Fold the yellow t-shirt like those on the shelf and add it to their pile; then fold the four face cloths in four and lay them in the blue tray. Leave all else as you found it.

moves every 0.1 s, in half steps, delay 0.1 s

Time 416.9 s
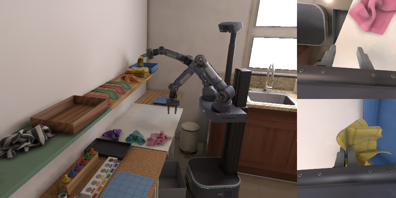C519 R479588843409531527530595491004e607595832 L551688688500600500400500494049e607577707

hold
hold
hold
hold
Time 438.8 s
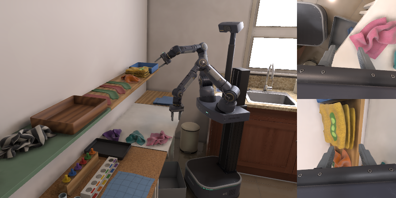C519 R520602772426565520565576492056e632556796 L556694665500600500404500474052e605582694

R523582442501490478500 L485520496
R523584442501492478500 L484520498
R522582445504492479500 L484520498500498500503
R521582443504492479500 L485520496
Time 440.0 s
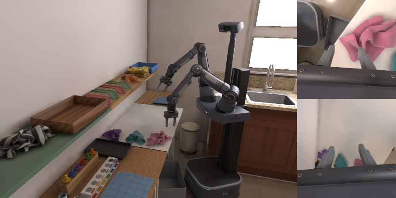C519 R529658736462592509592537510056e611556752 L546706663500600500404500473055e596594692

R510586448498488479500
R510584448498490479500
R510586446496490480500
R510586448496490480500
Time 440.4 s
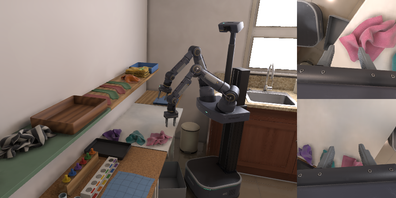C519 R531674727474596506596525515056e597565745 L546706663500600500404500473055e596594692

R510586448495490478500e435558465
R510584448497490477500e438564466
R510586446498490479500
R510584448496490480500
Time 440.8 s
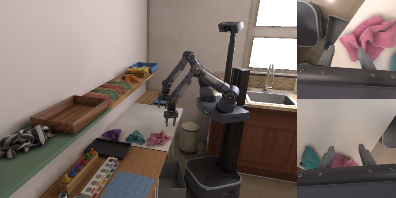C519 R532694715491600502597508523056e585577738 L546706663500600500404500473055e597594692

R510578452496490480500
R507548471
R505518487498498496500
hold
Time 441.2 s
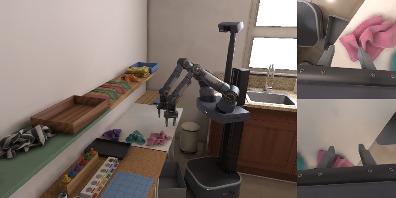C519 R533705708500600500596500527056e577587735 L546706663500600500404500473055e597594692

hold
hold
hold
R499498503
hold
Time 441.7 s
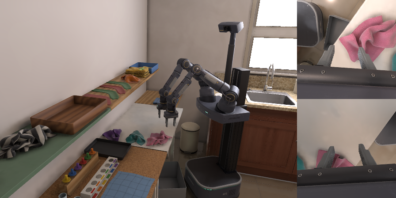C519 R533705708500600500596500527056e577587735 L546706663500600500404500473055e597594692

hold
hold
hold
B500506496
B501517490
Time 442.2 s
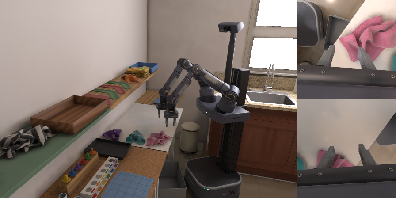C519 R533705708500600500596500526056e577587735 L546705663500600500404500473055e597594691

B502530482
B503541475
B504550470
B505559464
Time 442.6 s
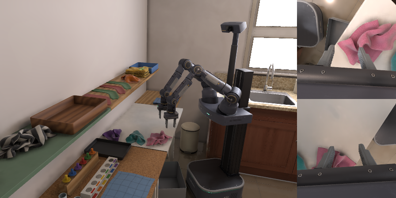C519 R536705700500600500598500519056e581587725 L546705654500600500402500481055e598594681

B506564461
B506568459
B507569458
B506567459
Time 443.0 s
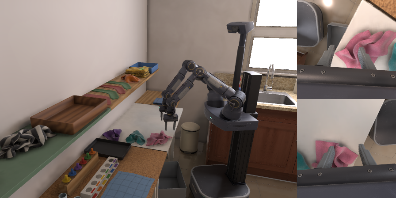C519 R539705690500600500600500509056e587587708 L543706643500600500400500491055e598594662

B506565460
B505558465
B504551470
B503539476
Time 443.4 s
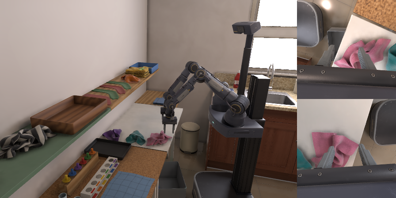C519 R540705679500600500600500499056e590587692 L540706631500600500400500501055e596594646

B502528483
B501516490
B501507496
B501506498
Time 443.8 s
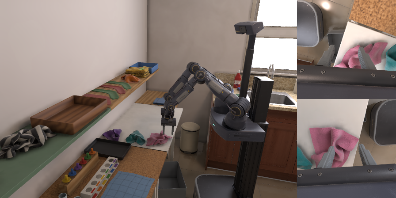C519 R540705675500600500600500495056e590587687 L538706628500600500400500505055e595594640

B503510498
B505518497
B507525496
B508531494
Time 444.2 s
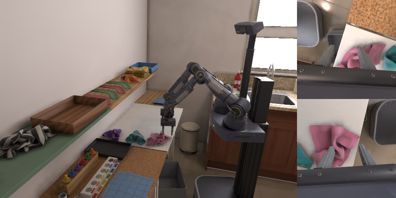C519 R538705671500600500600500494056e589587681 L536706623500600500400500505055e593594634

B510537492
B511542491
B513548490
B514553490
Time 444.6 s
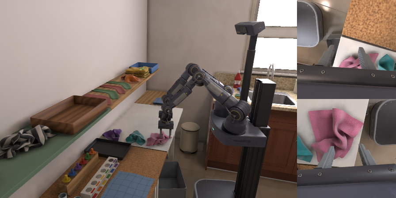C519 R533705655500600500600500491056e584587667 L529705608500600500400500508055e587594620

B516558489
B517562488
R501498497 B518565487
B519569486
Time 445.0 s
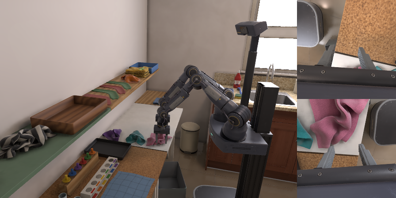C519 R526705638500600500599500489056e577587646 L521706591500600500401500511055e579594599

B520572485
B520572486
B521575485
B521576485
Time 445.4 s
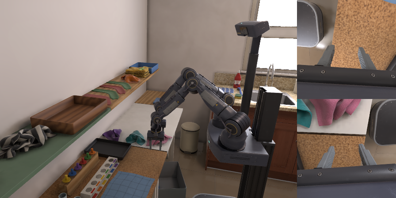C519 R516705615500600500599500484056e567587621 L509705568500600500401500515055e567594573

B521576485
B521574485
B521575485
B520574485
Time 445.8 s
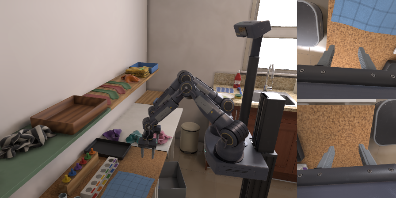C519 R505705591500600500598500480056e556587595 L496706545500600500402500519055e554594548

B520572486
B519568486
B518564487
B516561488
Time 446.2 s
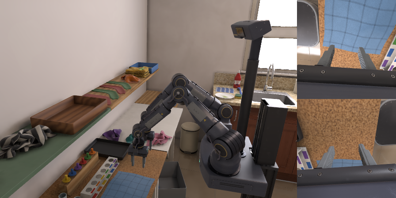C519 R493705570500600500597500476056e545587572 L482706524500600500403500523055e540594525

B516558489
B514553490
B513548490
B511542491
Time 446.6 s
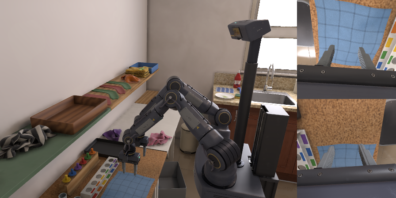C519 R484705554500600500596500473056e535587554 L471706508500600500403500526055e530594507

B510536493
B508530494
B507524495
B505517497
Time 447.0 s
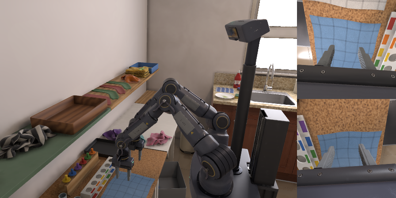C519 R478705544500600500596500472056e530587544 L465706499500600500404500528055e523594497

B503511498
hold
hold
hold
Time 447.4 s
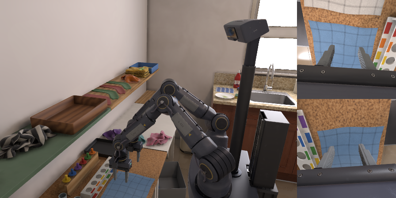C519 R477705542500600500596500471056e528587542 L464706497500600500404500528055e521593495

hold
hold
hold
R507540495 L504540494
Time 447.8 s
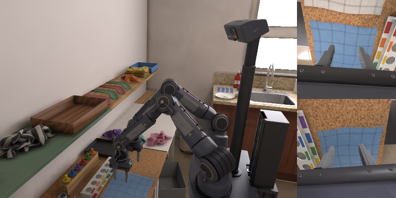C519 R477705543500600500596500471056e528587542 L463706497500600500404500528055e521594495

R511582491 L507582491500502500500
R514610487500502500500 L510608487e459568507
R512602486 L508600488e465564504
R509574492 L507572491501502502500e475550502
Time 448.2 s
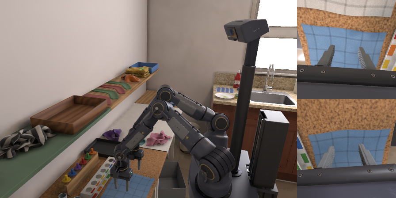C519 R479724540500600500596500471056e521599540 L465724495500600500404500529055e515605496

R506546498 L503544497
R502532499 L502532499
R502528499 L503530501
R502522499 L502522499
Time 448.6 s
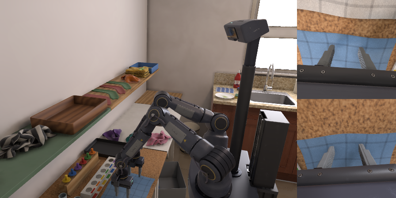C519 R479733540500600500596500470056e518606540 L465733495500600500405500530055e512611496

R502514499 L502512499
R502508499 L500508500
R502506499 L500508500
R502504499
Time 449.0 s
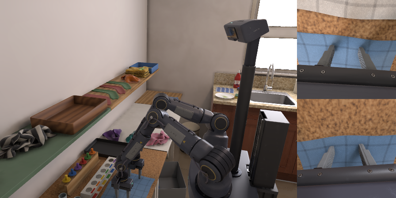C519 R479735540500600500596500470056e518608540 L465735495500600500405500530055e511613496

R502502499500500500497
R502502499500500500496
R502502499500500500509
hold
hold
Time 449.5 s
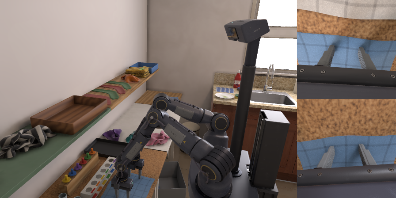C519 R479735540500600500596500470052e518608540 L465735495500600500405500530055e511613496

hold
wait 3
R502502499500500500496 L502502499500500500495
hold
hold
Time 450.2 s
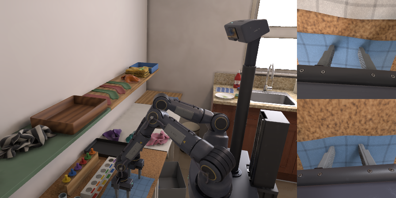C519 R479735540500600500596500470054e518608540 L465735495500600500405500530055e511613496

hold
hold
hold
R502502499500500500495 L502502499500500500496
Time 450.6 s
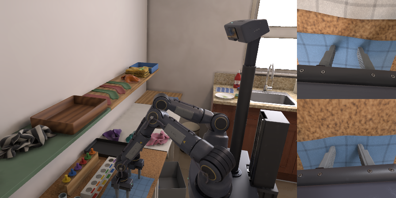C519 R479735540500600500596500470051e518608540 L465735495500600500405500530050e511613496

hold
hold
hold
R504502498500500500496 L502502499502500499495
hold
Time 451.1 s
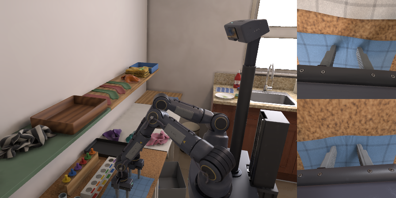C519 R479735540500600500595500470043e518608540 L465735495500600500405500530043e511613496

hold
hold
R502502499500500500495 L502502499500500500496
hold
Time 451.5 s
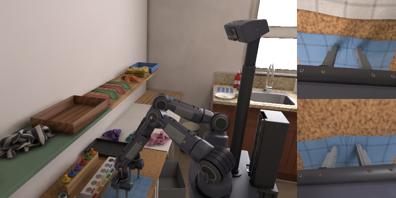C519 R479735540500600500595500470039e518608540 L465735495500600500405500530039e511613496

hold
hold
R503502501500500500496 L504502498500500500495
hold
hold
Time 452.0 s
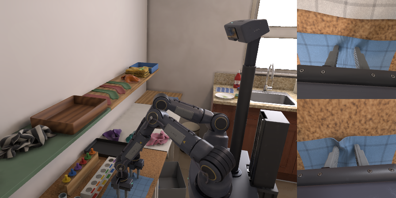C519 R479735540500600500595500470035e518608540 L465735495500600500405500530034e511613496

hold
R502502499500500500495 L502502499500498500496
hold
L502502499500500500500
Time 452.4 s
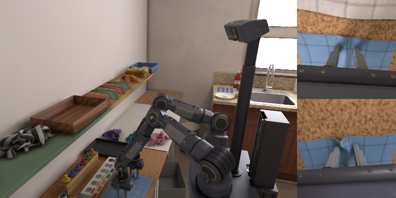C519 R479735540500600500595500470031e518608540 L465735495500600500404500530031e511613496

hold
R503502501500500500496 L502502499500500500496
hold
hold
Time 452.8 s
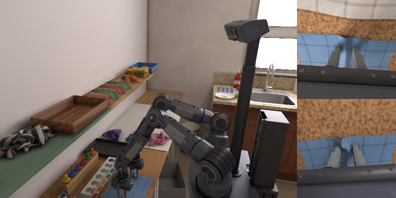C519 R479735540500600500595500470027e518608540 L465735495500600500405500530028e511613496

hold
R504502498500500500495 L504502498500500500495
hold
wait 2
R503502501500500500496 L504502498500500500496
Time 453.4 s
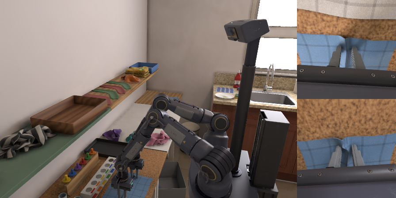C519 R479735540500600500595500470023e518608540 L465735495500600500405500530023e511613496

hold
hold
hold
R502502499500500500495 L502502499502500499495
hold
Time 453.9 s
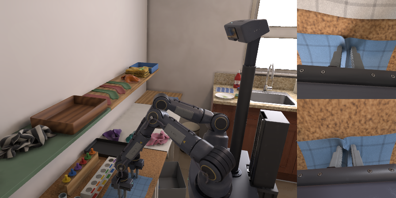C519 R479735540500600500595500470015e518608540 L465735495500600500405500530015e511613496

hold
hold
R502502499500500500496 L502502499500500500496
hold
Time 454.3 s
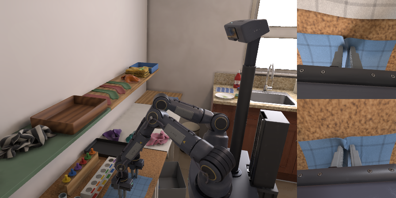C519 R479735540500600500595500470012e518608540 L465735495500600500405500530012e511613495

hold
hold
R504502500500498500494 L501502497500500500494
R504502500500498500494 L501502497500500500494
R504502500500500500500
